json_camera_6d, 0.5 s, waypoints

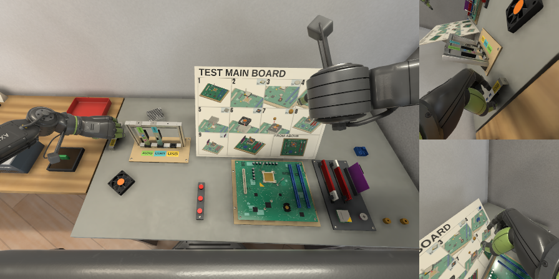R 245 -97 442, -9 -1 100, 97 -23 9, 19, tips 15 23 125, 15 70 125, 6 44 74, -10 40 66, -21 39 60. L -351 -18 699, 3 6 100, -100 -4 4, 15, tips 15 -26 124, 15 -68 126, 6 -43 75, -10 -40 66, -21 -39 59. Base. Head 0 56. Camera 587, 0 -56 -83
{"right": {"position": [0.245, -0.097, 0.442], "rotation": [-0.224, -0.974, -0.025, 0.971, -0.225, 0.085], "gripper": 0.019, "thumb": [0.015, 0.023, 0.125], "index": [0.015, 0.070, 0.125], "middle": [0.006, 0.044, 0.074], "ring": [-0.010, 0.040, 0.066], "little": [-0.021, 0.039, 0.060]}, "left": {"position": [-0.351, -0.018, 0.699], "rotation": [-0.037, 0.997, -0.062, -0.999, -0.035, 0.036], "gripper": 0.015, "thumb": [0.015, -0.026, 0.124], "index": [0.015, -0.068, 0.126], "middle": [0.006, -0.043, 0.075], "ring": [-0.010, -0.040, 0.066], "little": [-0.021, -0.039, 0.059]}, "base": [0.000, 0.000, 0.000], "head": [0.000, 0.979]}

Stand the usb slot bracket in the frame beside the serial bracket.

{"right": {"position": [0.245, -0.097, 0.443], "rotation": [-0.220, -0.975, -0.041, 0.971, -0.223, 0.085], "gripper": 0.019, "thumb": [0.015, 0.023, 0.125], "index": [0.014, 0.070, 0.125], "middle": [0.006, 0.044, 0.073], "ring": [-0.010, 0.040, 0.066], "little": [-0.021, 0.039, 0.058]}, "left": {"position": [-0.351, -0.018, 0.699], "rotation": [-0.035, 0.997, -0.070, -0.999, -0.033, 0.024], "gripper": 0.005, "thumb": [0.015, -0.033, 0.124], "index": [0.015, -0.059, 0.126], "middle": [0.006, -0.044, 0.074], "ring": [-0.010, -0.040, 0.066], "little": [-0.022, -0.040, 0.059]}, "base": [0.000, 0.000, 0.000], "head": [0.000, 0.979]}
